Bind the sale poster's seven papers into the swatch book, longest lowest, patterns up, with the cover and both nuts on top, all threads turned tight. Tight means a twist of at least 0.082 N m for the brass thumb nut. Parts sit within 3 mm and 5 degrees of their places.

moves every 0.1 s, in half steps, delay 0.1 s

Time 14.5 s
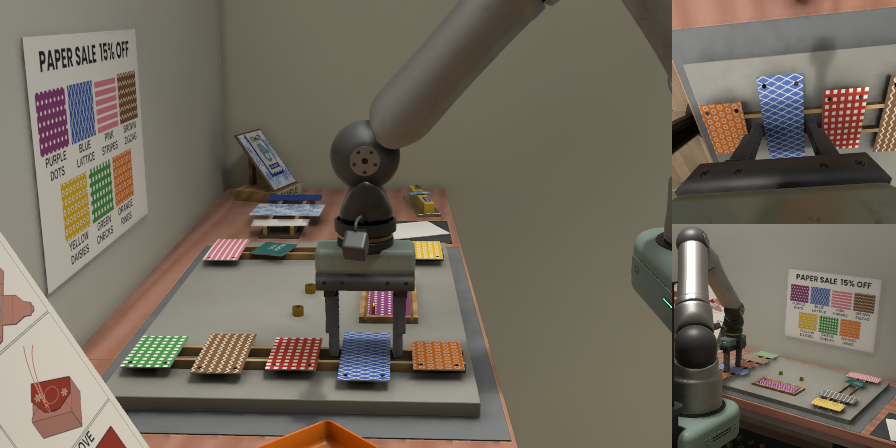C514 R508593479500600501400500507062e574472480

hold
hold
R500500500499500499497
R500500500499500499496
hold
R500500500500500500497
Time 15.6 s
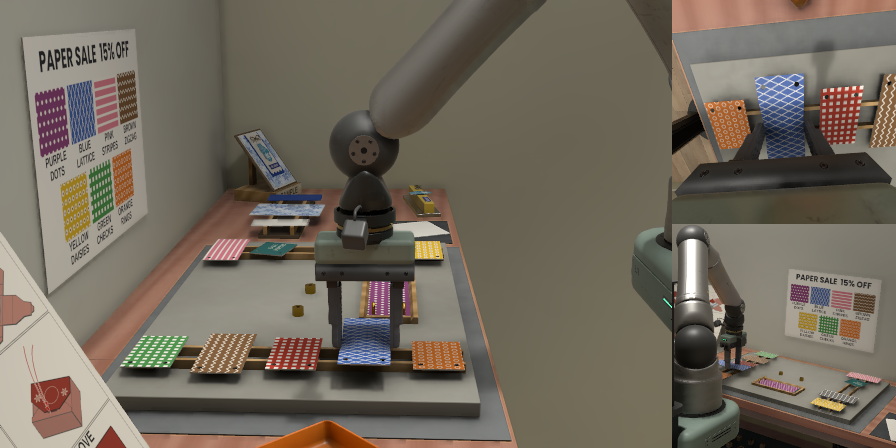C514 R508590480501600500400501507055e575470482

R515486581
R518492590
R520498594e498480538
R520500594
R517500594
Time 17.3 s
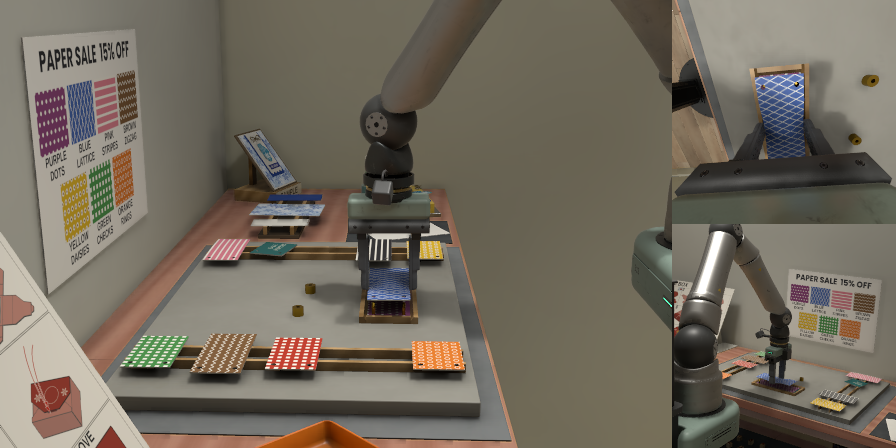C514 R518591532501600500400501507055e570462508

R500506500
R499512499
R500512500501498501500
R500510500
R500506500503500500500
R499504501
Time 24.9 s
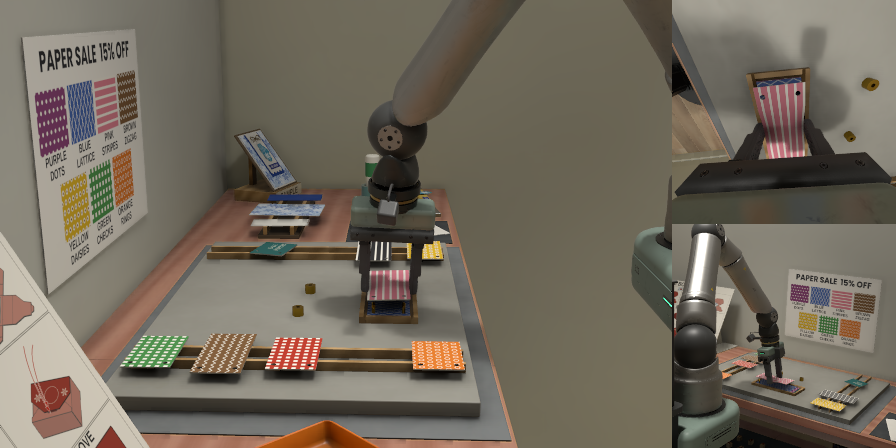C514 R518591530497598518400496507055e573465494

hold
R499506499
R500510500503500500500
R500508500511500499500
R500502500518500498500
R500498500517500499500
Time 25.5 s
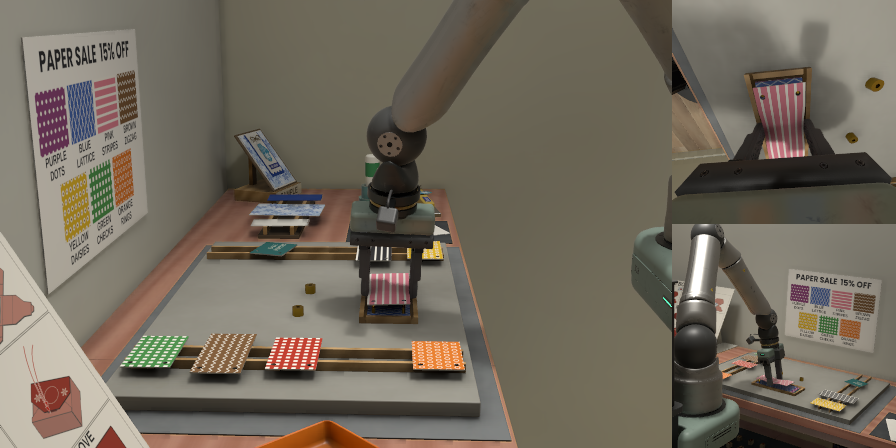C514 R518592531497598521400496507055e573467491

R500498500510502501500
hold
R500500500
hold
hold
R500500500500500500507
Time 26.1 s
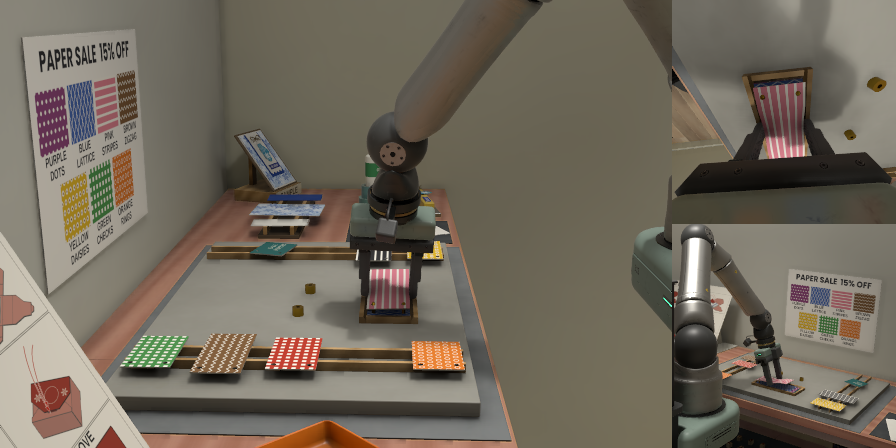C514 R518592531498596529400495507055e574470484

hold
hold
hold
hold
hold
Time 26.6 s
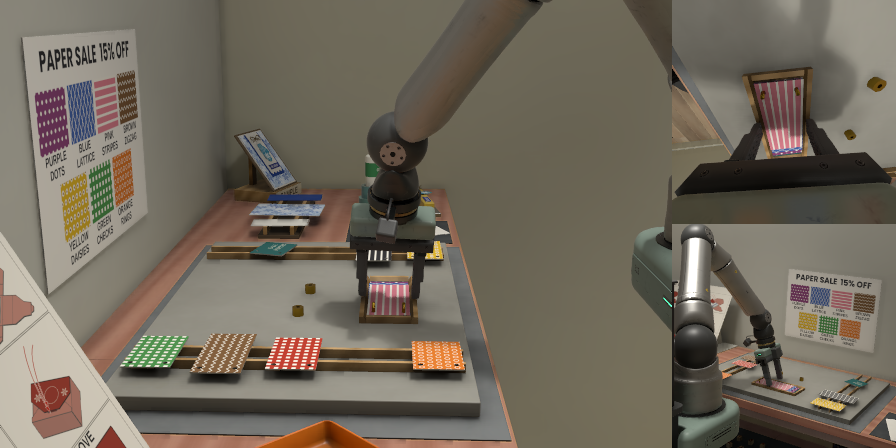C514 R518592531498596529400495507062e574470484

R501488501500500494500
R500474497500500492500
R482472481497500494500
R461480462494500497500
R441488446490500499500
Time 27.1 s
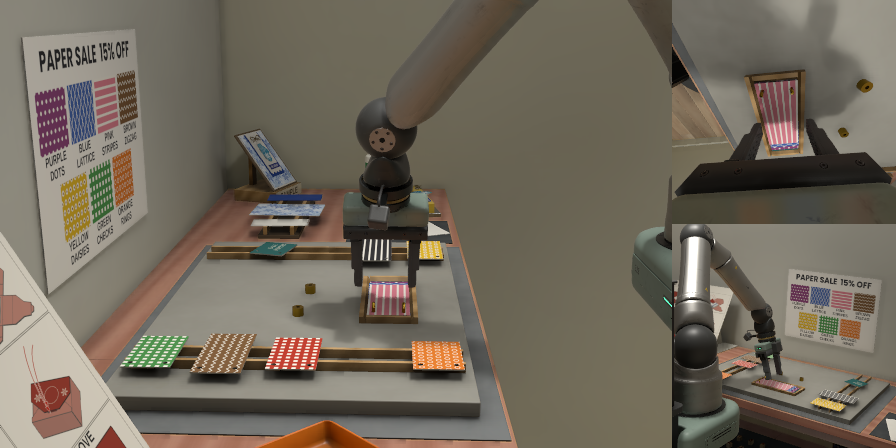C514 R515587528502596527400499508062e575469485

R428494434489500501500
R422498429487500502500
R423502427486498501500
R422500429486500501500
R422500429487500502500
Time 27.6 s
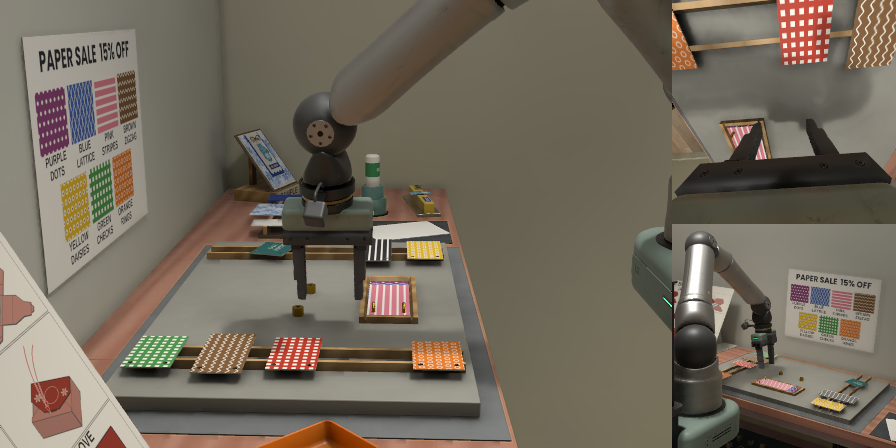C514 R495586509502599516400500507062e568475484

R423502427487500502500
R423502427487500502500
R422504429487500502500
R425506431487500502500
R438512443487500502500
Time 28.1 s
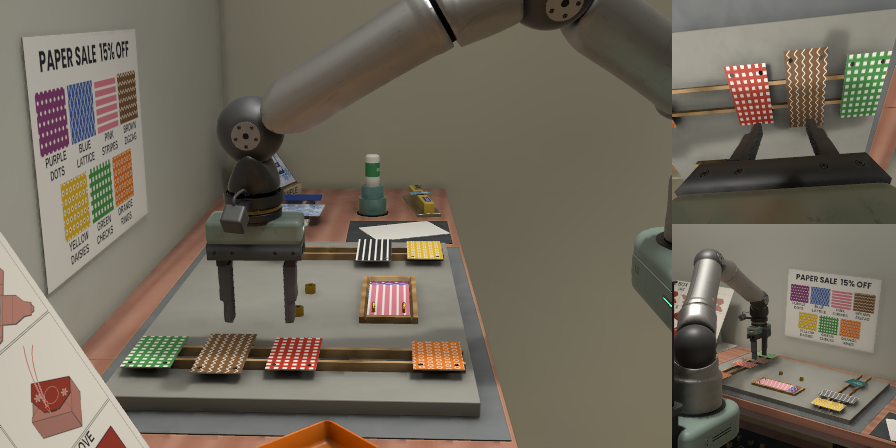C514 R474587489501600505400500507062e557489485

R457516461490500502500
R478512480
R494508492
R500504500
hold
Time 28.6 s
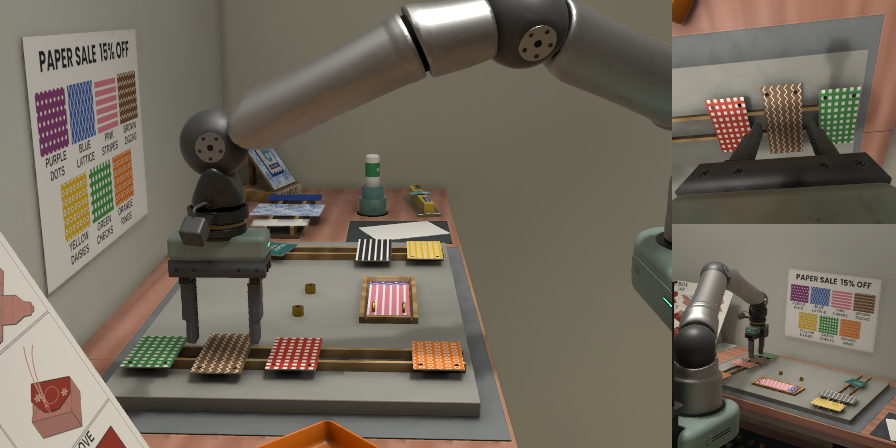C514 R466589482500600500400500508062e551499486

hold
hold
R500512500
R500522500
R499520501
R500510503
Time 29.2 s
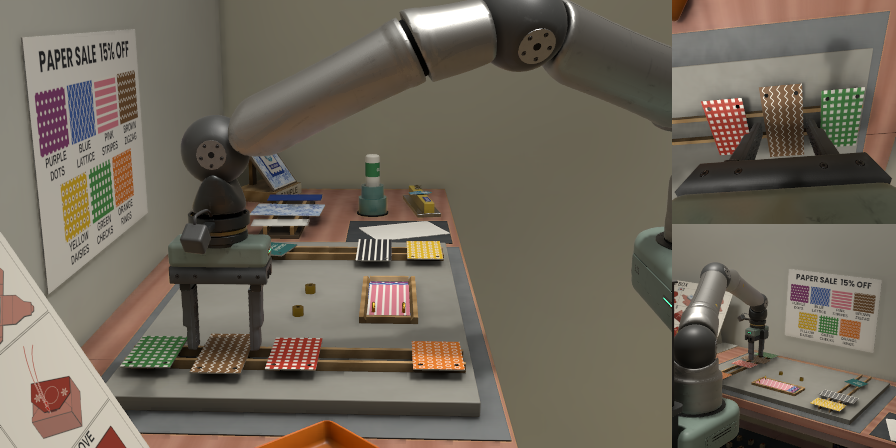C514 R466592482500600500400500507062e551500486

hold
hold
hold
R500500500500500500497
R500500500500500500496
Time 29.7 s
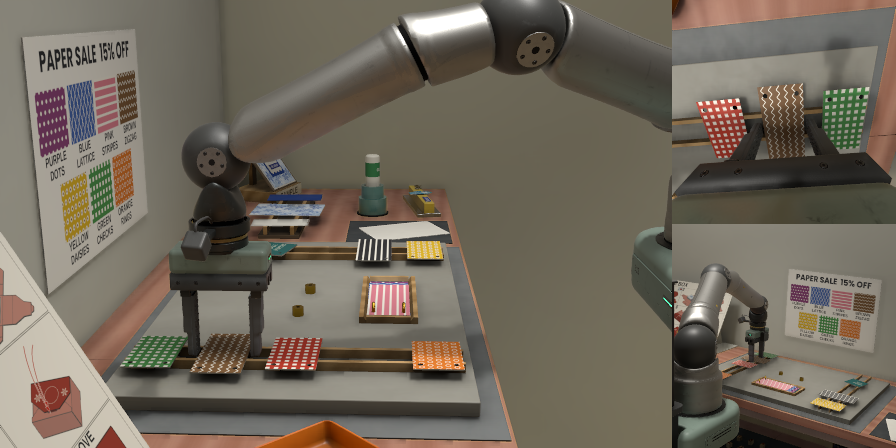C514 R466593482500600500400500507061e550501486

hold
R500500500500500500497
R500492500
R500478500
R510470509
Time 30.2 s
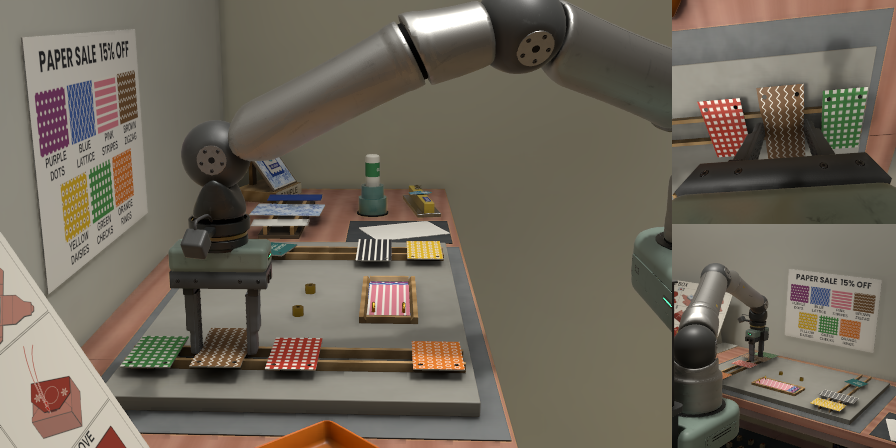C514 R466592482500600500400500507055e550501486

R530472527
R549478544e532440497
R566486558
R575494566
R577498570
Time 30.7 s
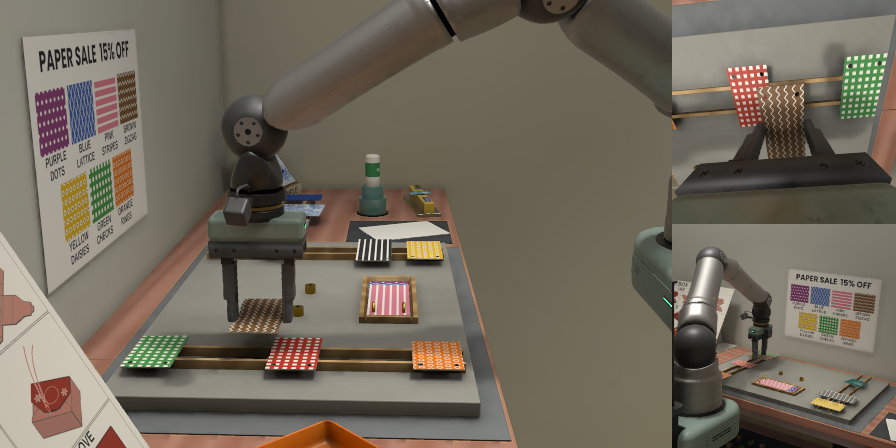C514 R478586493499600500400499507055e557487487

R575500569
R575500569
R577500570
R577500570
R577502570
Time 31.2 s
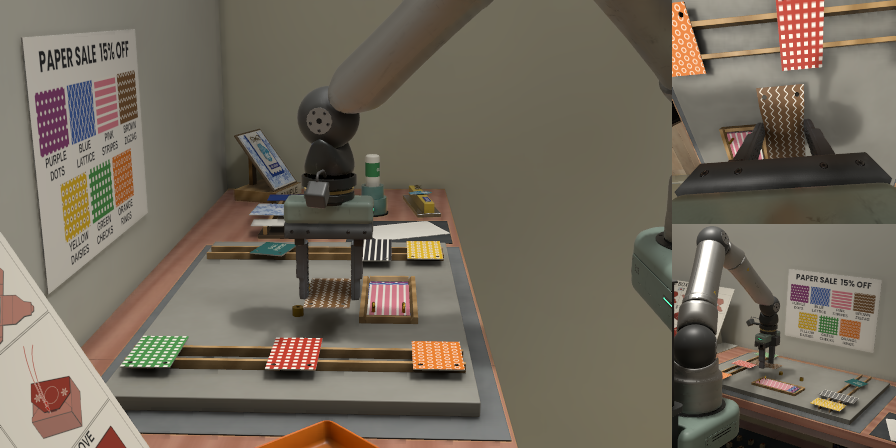C514 R500586512499600500400499507055e566471494

R577506570
R566512561
R550520546
R531520528
R515512513
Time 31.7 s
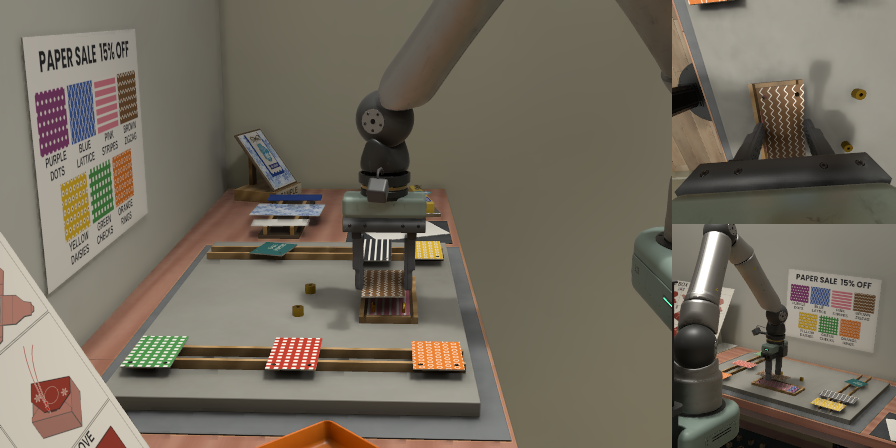C514 R517590528499600500400500507055e571463503

hold
R500502500
R499502499
hold
hold
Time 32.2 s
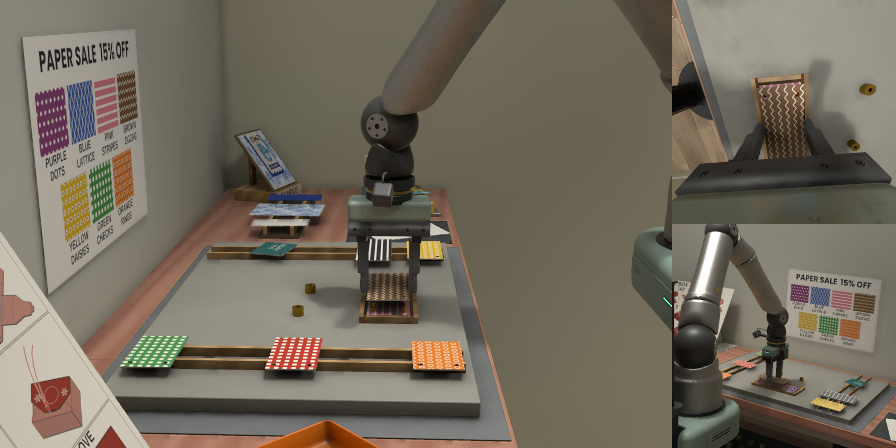C514 R518591529500600500400500507055e571463504

hold
R500506500500498500500
R501510501
R501510501503500500500
R500508500506500500500
R500506500506500500500
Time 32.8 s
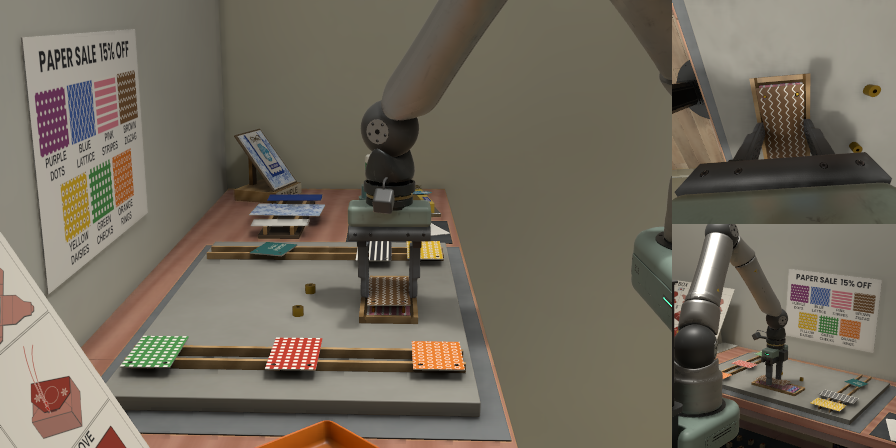C514 R518593529500600501400500507055e570464504

hold
hold
hold
R500500500501500499507
hold
R500502500500500500500
